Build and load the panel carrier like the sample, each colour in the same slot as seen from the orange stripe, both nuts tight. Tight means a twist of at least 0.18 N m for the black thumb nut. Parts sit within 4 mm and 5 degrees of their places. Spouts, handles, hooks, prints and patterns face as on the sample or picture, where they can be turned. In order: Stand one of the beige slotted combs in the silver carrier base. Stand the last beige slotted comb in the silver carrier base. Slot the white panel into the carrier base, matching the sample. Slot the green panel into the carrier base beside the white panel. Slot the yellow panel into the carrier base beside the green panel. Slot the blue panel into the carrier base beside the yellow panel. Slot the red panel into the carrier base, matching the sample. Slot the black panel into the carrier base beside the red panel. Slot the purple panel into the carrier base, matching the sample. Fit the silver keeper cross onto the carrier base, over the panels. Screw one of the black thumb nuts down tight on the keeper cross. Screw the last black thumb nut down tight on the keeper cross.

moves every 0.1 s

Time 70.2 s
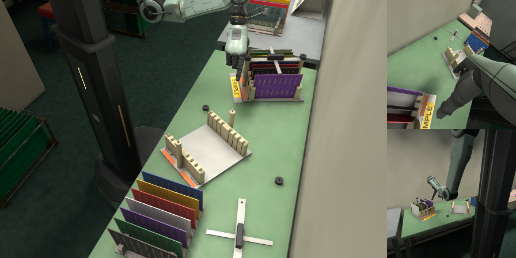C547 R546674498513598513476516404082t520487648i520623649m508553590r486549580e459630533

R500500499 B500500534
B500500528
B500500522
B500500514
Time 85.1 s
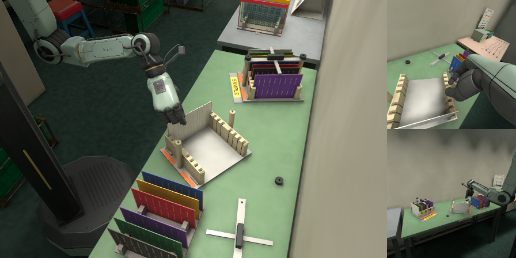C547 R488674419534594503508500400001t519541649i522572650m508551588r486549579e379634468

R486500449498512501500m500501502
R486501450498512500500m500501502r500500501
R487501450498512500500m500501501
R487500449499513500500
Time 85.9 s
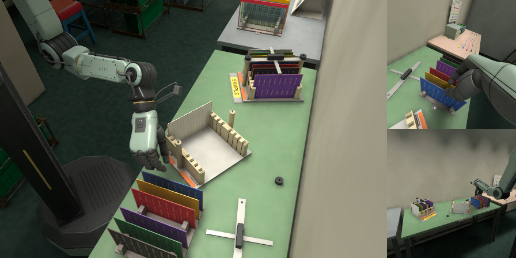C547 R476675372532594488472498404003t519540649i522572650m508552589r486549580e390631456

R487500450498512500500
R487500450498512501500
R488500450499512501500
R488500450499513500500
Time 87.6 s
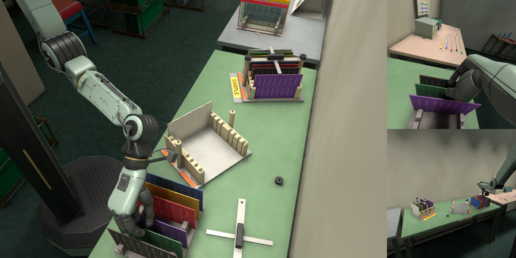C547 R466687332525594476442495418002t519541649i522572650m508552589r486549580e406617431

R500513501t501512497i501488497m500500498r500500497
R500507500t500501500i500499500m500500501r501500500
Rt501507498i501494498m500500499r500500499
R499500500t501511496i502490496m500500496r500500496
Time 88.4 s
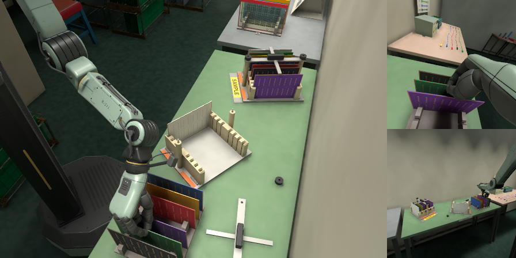C547 R466691332525594476443495418000t520549646i523563648m508552583r486549574e406617431

Rt505532484i506470483m500500496r500501497
Rt505532484m500500496r500501497
Rr500501497
R500498500m500501497r500501497
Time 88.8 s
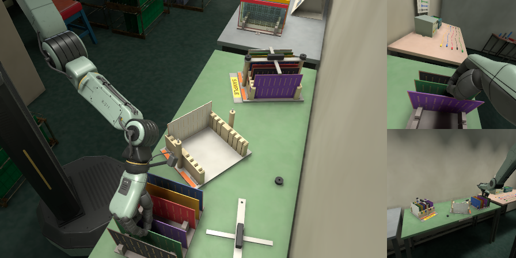C547 R466691332525594476442495418000t519549646i523563648m508553578r486550570e406617431

R500491500
R500481500
R500468500
R500458501
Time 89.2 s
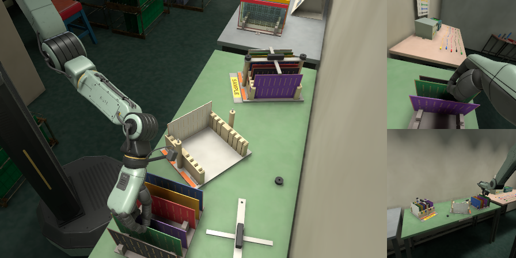C547 R466683332525594476442495418000t519549646i523563648m508554576r486551568e405618432

R499450501
R500447500
R501447501
R502449505
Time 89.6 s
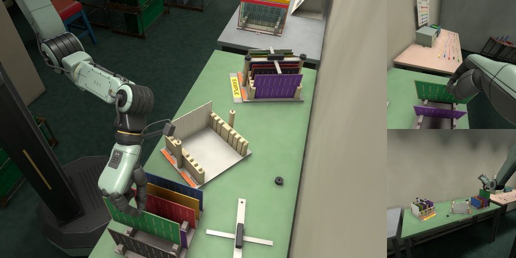C547 R466660333525594476442495418000t519549646i523563648m508554576r486551568e404619433

R505457516500496500500
R509468529500492500500
R512482541500489500500
R514493548500486500500
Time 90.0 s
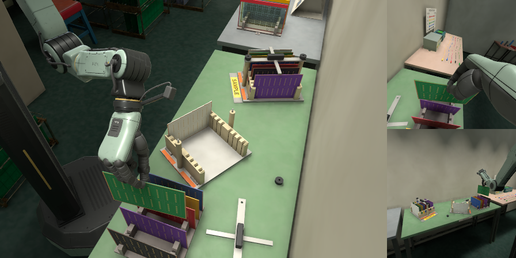C547 R470645344528594478451494413000t519549646i523563648m508554576r486551568e403622439

R515499551500485501500
R516501551501486501500
R516501551501486500500
R516501551501486500500
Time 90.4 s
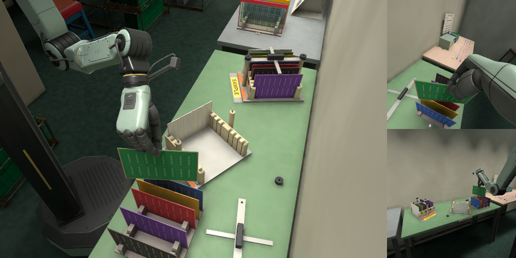C547 R476645367531594485471494404000t519549646i523563648m508554576r486551568e397627450

R515500551501486500500
R515500551500485500500
R516500551500485500500t507532484r500501499
R516501550501486500500
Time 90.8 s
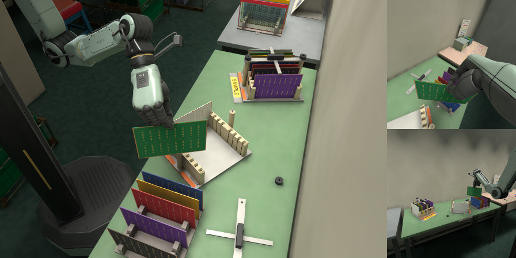C547 R483645390533594491493493400000t519549646i523563648m508554576r486551568e392631459

R516501550501486500500
R516500551501486500500
R516500551501486500500
R515501550501485500500
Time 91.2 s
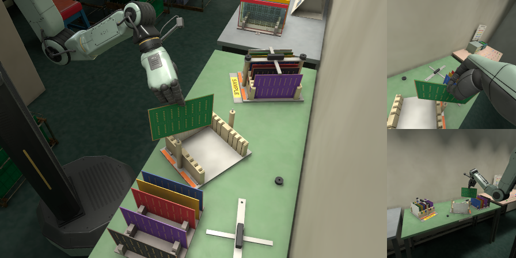C547 R490645413534594499514494401000t520549646i523563648m508554576r486552567e388632465

R513503543501483499500
R512507536501483499500
R512517534501487500500
R511527534501493500500
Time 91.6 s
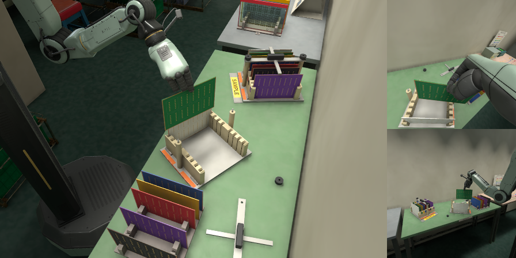C547 R496649431533594507536494407000t520549646i523563648m508554576r486552567e384633468

R508536527501497500500
R505540518
R502533508
R500521502500500499500
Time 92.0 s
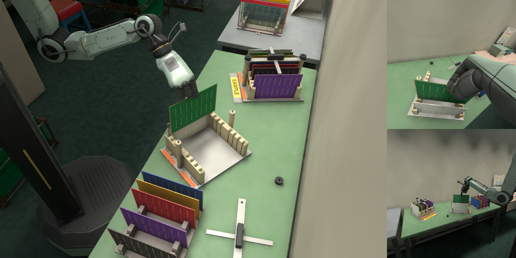C547 R498665439533594508538495408000t520549646i523563648m508554576r486552567e381634470

R500510500
hold
hold
hold
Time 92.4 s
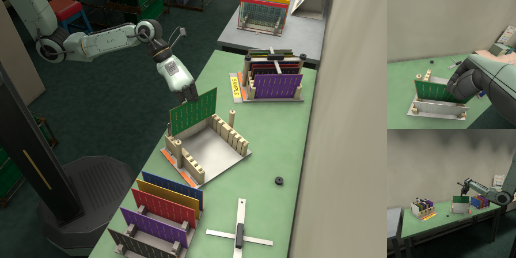C547 R498667439533594508538494408000t520549646i523563648m508554576r486552567e380634470

hold
R500504500
R500509501
R500512501
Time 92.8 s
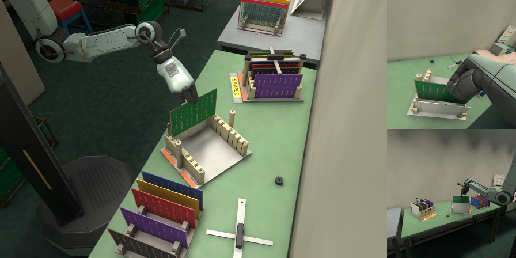C547 R498669439534594508538494408000t520549646i523563648m508554576r486552567e380634470

R500512501
R500510500
R500509500
R500505500
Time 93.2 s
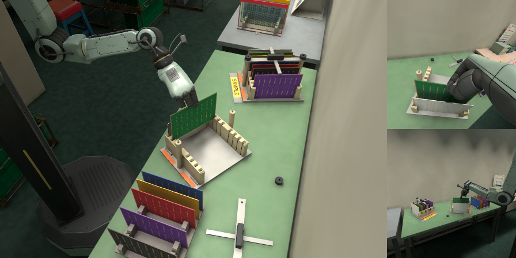C547 R499675440533594508538495408000t520549646i523563648m508554576r486552567e379634470

R500501500
hold
hold
R499505500
R499512501499500499500
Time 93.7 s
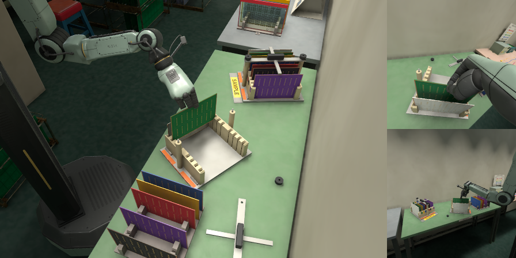C547 R498676440534594508538494408000t520549646i523563648m508554576r486552567e379634470

R499519501
R500523501
R500522500
R500519500t506525489i505477488
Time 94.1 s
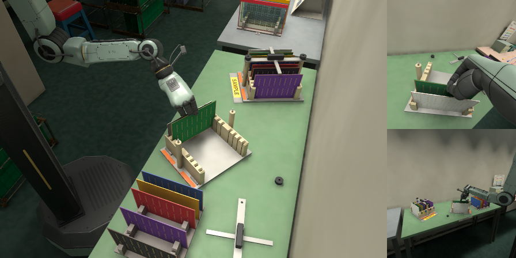C547 R498685440534594507538493408000t520549646i523563648m508554576r486552567e378634470

R500514500t502509497i502492497
R499509500t500499500i500501500
R499504500
hold
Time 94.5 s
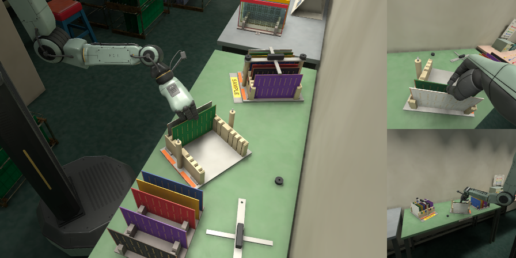C547 R498690440534594507538493408000t519547647i523565648m508554576r486552567e378634470

R500501500
Rt500499501i499503501m500499513r500497512
Rt501501500i499500500m500500506r500498506
R500499500t500501500i500499500m500500499r500501499
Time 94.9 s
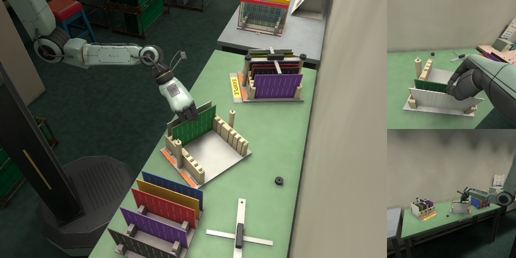C547 R498690440534594507538493408000t519547647i522567649m508553584r487549575e378634470

R500495500t500500499m500498494r500503493
R500489500i501500500m500499496r500502495
R499482498m500500498
R497473491t500499501i500501500m500501499r500499500
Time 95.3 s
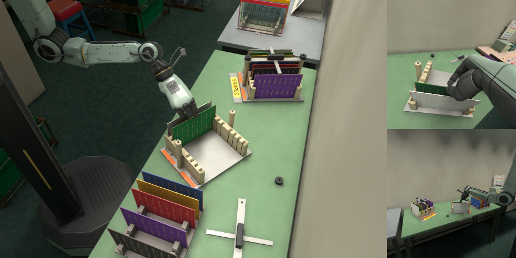C547 R498685439534594507538493408000t520547646i523566649m508552578r486552568e378634470

R496468484500501500500t500496502i499503501m500500503r500498505
R494475479500507500500t500495502i499504501m500500508r500499506
R493487476500513500500t500496501i499504501r500499506
R491495468500517500500i499503501m500500505r500499506
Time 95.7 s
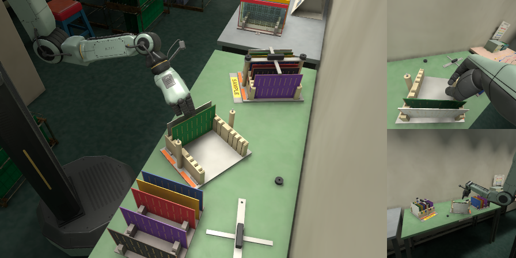C547 R496675431535593504528493404000t519542648i522570650m508552585r486550574e378634469

R489499459500518501500t500498500m500500503r500499505
R488501455500518501500m500500503r500499504
R488501454500518500500i500501500
R487500454500518500500m499501502
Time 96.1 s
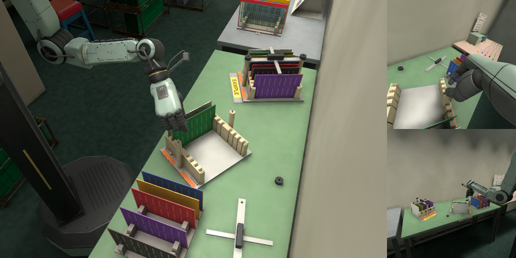C547 R491675411535594495501494400002t519540648i521572650m508552588r487549579e384633466

R487500454500518501500
R488500454499518501500m500500501
R488501454499518500500
R487501454500519500500
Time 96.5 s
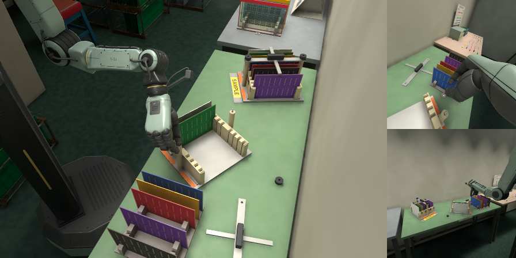C547 R485675390532594486474495404003t519540648i521572650m508552590r487548579e391631461

R488500455500519501500
R489500458499518501500
R490502463499517500500
R492510470500513500500
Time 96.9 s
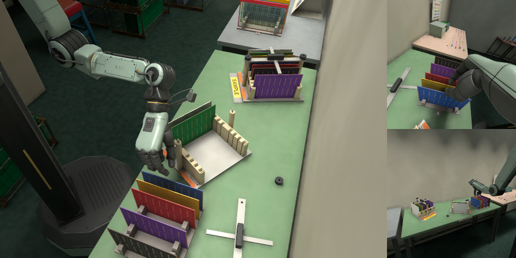C547 R480676370527594478448495415003t519540648i521573650m508552590r487548579e401627452

R494516477500508501500
R496518486
R498517494
R499510499
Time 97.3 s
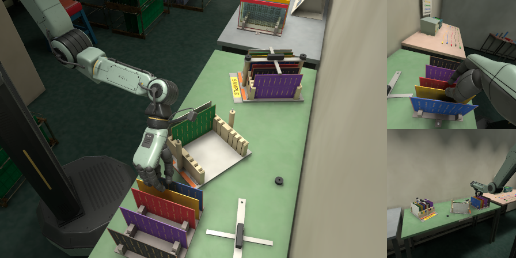C547 R478683363525594476442495418003t519540648i521573650m508552590r487548579e404624448

hold
hold
hold
R500508500
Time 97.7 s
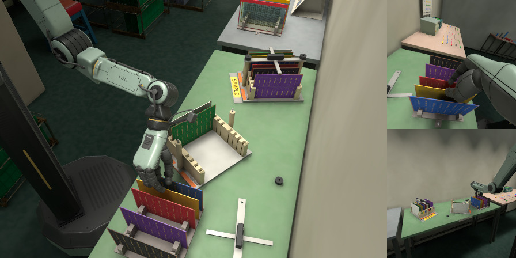C547 R478684363525594476442494418003t519540648i521573650m508552590r487548579e404624448

R500515500t500501500i500498500
R500515501t500502500i500496499
R500512501t501511497i502488496m500500497r500500498
R500507500t500501500i500499500m499500500r500500501
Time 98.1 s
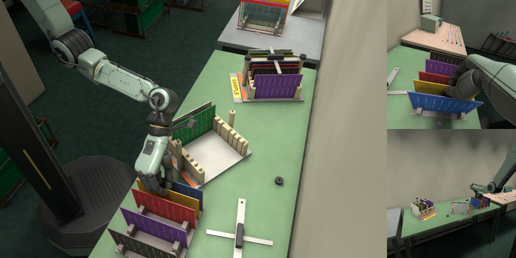C547 R478691363524594476442494418000t520546647i522565648m508552588r487548579e405624447

R500502500t501505499i501496499m500500499r500500499
Rt501510497i501490497m500500496r500500497
Rt502518493i503482492m500500496
Rt503528487i505474487m500500496r500500496
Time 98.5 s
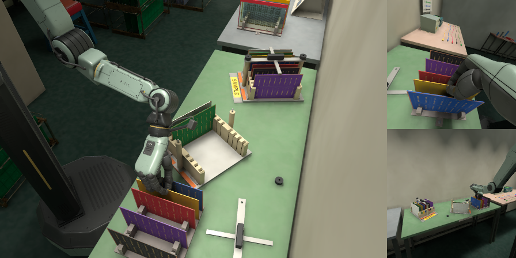C547 R478691363525594476442494418000t520548647i523563648m508552585r487548576e405623447

Rt505533483i507469482m500500496r500500497
Rt505533483i507469482r500500497
Rm500500496r500501497
Rm500500496r500501497
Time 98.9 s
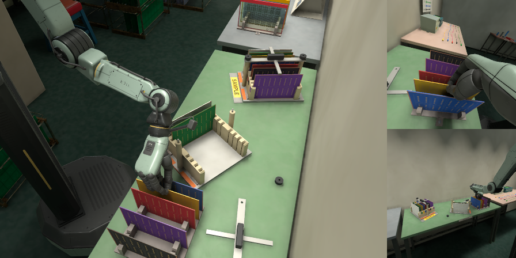C547 R478691363525594476442494418000t520549646i523562648m508553580r487549572e405623447

Rr500501497
R500498500m500501497r500501497
R500491500
R500481500
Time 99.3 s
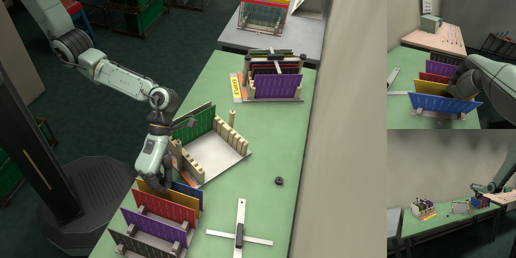C547 R478688363525594476442494418000t519549646i523562648m508554577r487550568e405624448

R499467500m500500499r500501499
R499456500
R500449500
R500447501
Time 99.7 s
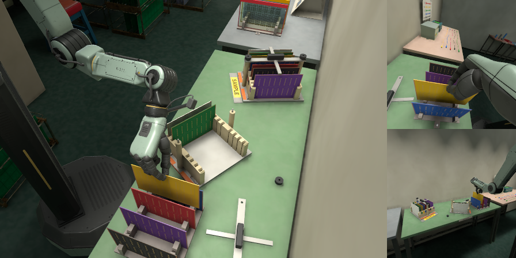C547 R478668363525594476442494418000t519549646i523562648m508554576r487551568e404624448

R501446502
R502448506
R505458515500495500500
R508471524500490500500
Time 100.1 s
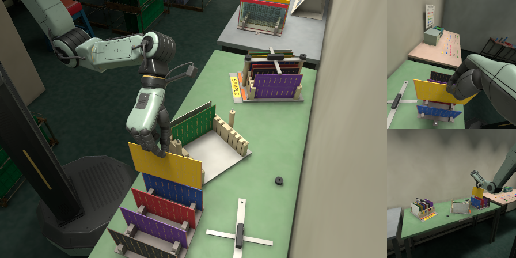C547 R479648368526594477447495415000t519549646i523562648m508554576r487551568e406624448

R511484533500486500500
R513493539500483500500
R514498542500481500500
R515499544500481500500
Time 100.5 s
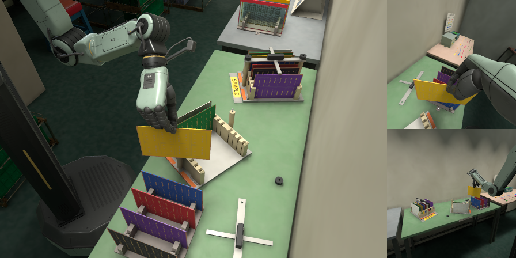C547 R485645386531594485471494405000t519549646i523562648m508554576r487551568e400627456

R515499544500482500500
R515500544501481500500
R516500544501481500500
R515500543501481500500
